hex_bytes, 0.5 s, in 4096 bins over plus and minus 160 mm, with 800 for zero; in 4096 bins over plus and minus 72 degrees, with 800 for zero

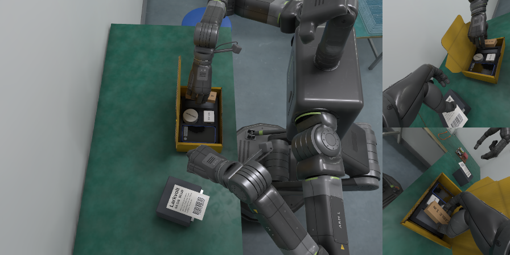R 59 943 580, -10 99 6, -3 6 -100, 30, tips 21 18 124, 22 66 128, 4 60 125, -9 40 66, -21 39 60. L 56 830 286, -10 99 9, 74 13 -66, 46, tips 15 -6 124, 21 -67 125, 4 -66 125, -10 -40 66, -22 -39 60. Base. Camera 1818, 2 90 44, 100 -3 0

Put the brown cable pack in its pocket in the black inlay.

81F80F9417C37D3716D8D80080080080080080080080080080080080080080080080080080080080080085B800800800800800800800800800800800800800800800800800800
